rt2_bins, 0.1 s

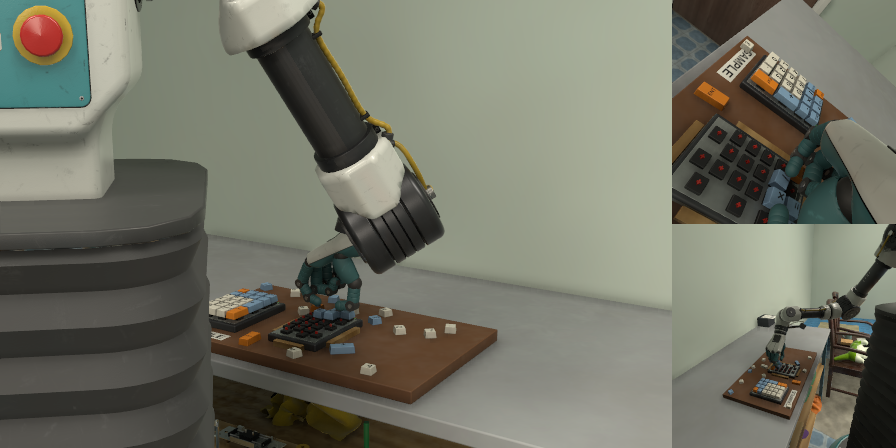R 424 -334 50, 1 1 -100, 67 74 1, 15, tips 17 26 106, 18 68 107, 6 43 74, -10 41 66, -21 39 59. Base. Camera -856 -181 485, 97 -12 -22, -13 -99 -1

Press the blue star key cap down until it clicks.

0 130 131 127 129 127 128 216 128 128 128 128 128 128 128 128 128 128 128 128 128 128 128 128 128 128
